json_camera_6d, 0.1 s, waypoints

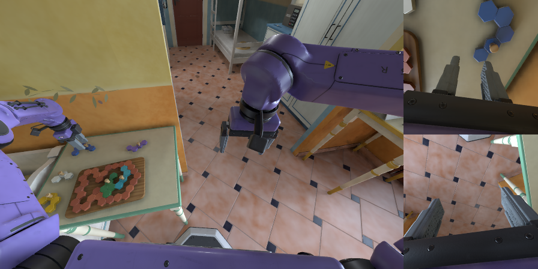R 109 35 370, 0 65 76, -100 -4 4, 94. L -596 47 670, 0 66 76, -27 -73 63, 37. Base. Camera 617, 0 -65 -76
{"right": {"position": [0.109, 0.035, 0.370], "rotation": [-0.056, 0.761, -0.646, -0.998, -0.043, 0.036], "gripper": 0.094}, "left": {"position": [-0.596, 0.047, 0.670], "rotation": [-0.963, 0.205, -0.176, -0.270, -0.727, 0.631], "gripper": 0.037}, "base": [0.000, 0.000, 0.000]}

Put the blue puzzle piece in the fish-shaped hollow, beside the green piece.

{"right": {"position": [0.109, 0.035, 0.370], "rotation": [-0.056, 0.760, -0.648, -0.998, -0.043, 0.036], "gripper": 0.094}, "left": {"position": [-0.627, 0.036, 0.701], "rotation": [-0.926, 0.289, -0.244, -0.378, -0.704, 0.601], "gripper": 0.034}, "base": [0.000, 0.000, -0.001]}
